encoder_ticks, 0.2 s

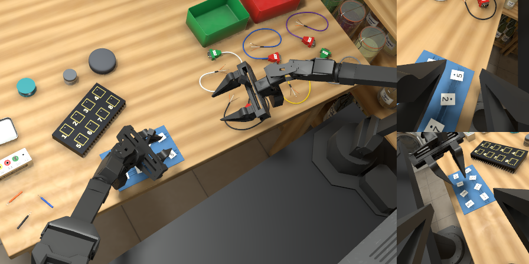R joints 34 -16 132 68 33 94, 314 -172 218, 26 79 -56, 95 -32 -2, 66. L joints 52 26 98 67 28 93, 341 -25 106, 6 -76 -64, -100 -9 1, 38. Camera -91 394 1446, 28 -35 -90, -58 -80 13
2438,1869,3551,2818,2427,3118,66,2635,2341,3163,2813,2362,3102,38

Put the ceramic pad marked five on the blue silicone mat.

done
